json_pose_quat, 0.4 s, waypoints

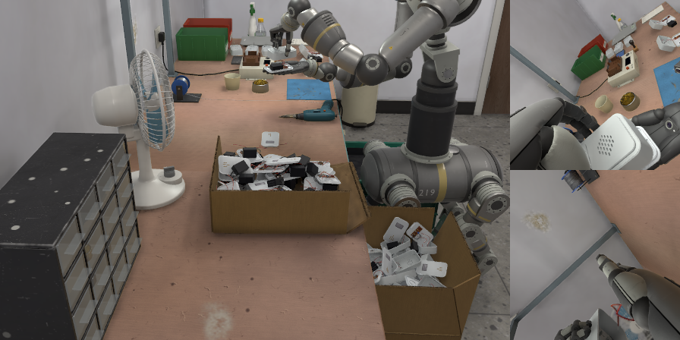R 602 -32 983, 52 20 83, 82 18 -55, 25, tips 47 87 62, 22 121 81, 3 129 85, -15 122 82, -33 103 72. L 604 11 1002, 6 -10 -99, -42 90 -12, 48, tips 12 -8 105, 20 -68 105, 6 -68 105, -8 -36 47, -18 -34 43. Camera 791 1845 1533, -4 -88 -48, -100 5 -1
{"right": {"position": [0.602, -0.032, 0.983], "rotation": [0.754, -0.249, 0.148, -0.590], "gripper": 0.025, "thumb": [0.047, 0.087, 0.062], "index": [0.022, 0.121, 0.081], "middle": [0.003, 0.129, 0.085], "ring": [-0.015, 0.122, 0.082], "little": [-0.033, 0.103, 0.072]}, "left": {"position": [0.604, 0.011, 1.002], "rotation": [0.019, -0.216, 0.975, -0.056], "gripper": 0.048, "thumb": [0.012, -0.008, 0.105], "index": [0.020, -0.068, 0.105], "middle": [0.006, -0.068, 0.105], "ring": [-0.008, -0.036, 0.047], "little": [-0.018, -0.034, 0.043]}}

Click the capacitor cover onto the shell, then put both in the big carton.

{"right": {"position": [0.603, -0.031, 0.983], "thumb": [0.047, 0.088, 0.063], "index": [0.022, 0.122, 0.081], "middle": [0.003, 0.128, 0.086], "ring": [-0.014, 0.122, 0.082]}, "left": {"position": [0.613, -0.010, 1.002], "rotation": [0.021, -0.190, 0.980, -0.058], "gripper": 0.034, "thumb": [0.013, -0.032, 0.101], "index": [0.019, -0.057, 0.104], "middle": [0.005, -0.055, 0.102], "ring": [-0.008, -0.035, 0.048], "little": [-0.018, -0.033, 0.044]}}
